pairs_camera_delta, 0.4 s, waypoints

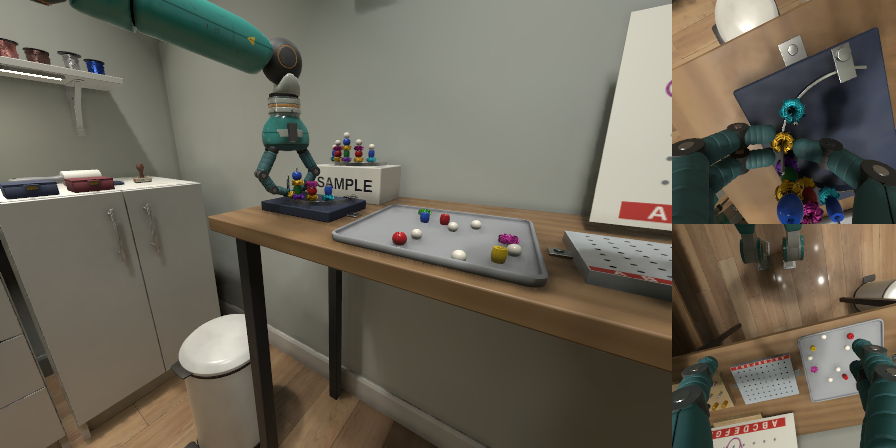R 169 -157 92, 0 96 28, -70 -20 68, 126, tips 0 -75 146, 12 74 147, -12 74 147. L -93 -59 508, 1 96 29, 87 -15 47, 14, tips 0 16 129, 12 -15 131, -12 -15 131. Base. Camera 921, 0 -96 -28

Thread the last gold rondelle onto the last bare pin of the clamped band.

R: position x=+0 y=+0 z=+0 | L: position x=+0 y=+0 z=+0 rotation rx=+0.1 ry=+0.3 rz=+0.2 grip=+8 thumb thumb_x=+0 thumb_y=+5 thumb_z=+0 index index_x=+0 index_y=-5 index_z=+0 middle middle_x=+0 middle_y=-4 middle_z=+0 | base forward=+0 left=+0 turn_left=+0.0
